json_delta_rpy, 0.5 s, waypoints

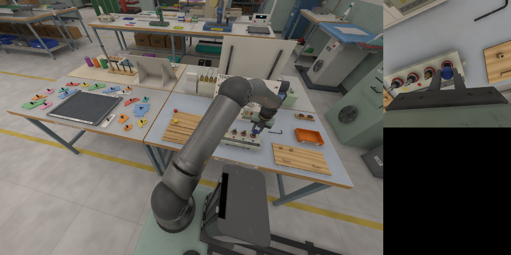R -310 -518 94, 0 0 -100, -97 25 0, 27. Base. Camera -48 75 735, 16 -62 -77, -97 -25 0

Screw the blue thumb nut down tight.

{"arm": {"position": {"x": 1.2, "y": -0.7, "z": -0.1}, "rotation": {"roll": 0.0, "pitch": 0.0, "yaw": -63.3}, "grip": 0.18}}
